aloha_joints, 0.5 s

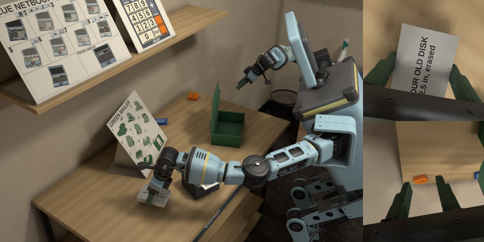R joints 129 63 -81 131 64 -82 -114, 530 -258 146, 65 3 -76, -4 100 0, 40. L joints 117 51 -71 46 79 -77 -6, 687 556 48, 35 0 -94, 1 -100 0, 81. Torso joints 298. Base. Camera 203 1474 1075, 30 -78 -55, -94 -35 -2
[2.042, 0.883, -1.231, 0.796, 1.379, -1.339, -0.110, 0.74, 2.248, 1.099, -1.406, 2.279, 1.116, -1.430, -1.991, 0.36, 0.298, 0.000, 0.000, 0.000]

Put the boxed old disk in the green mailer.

[2.048, 0.883, -1.230, 0.798, 1.377, -1.348, -0.109, 0.65, 2.250, 1.100, -1.405, 2.284, 1.117, -1.432, -1.988, 0.36, 0.298, -0.002, 0.000, -0.001]
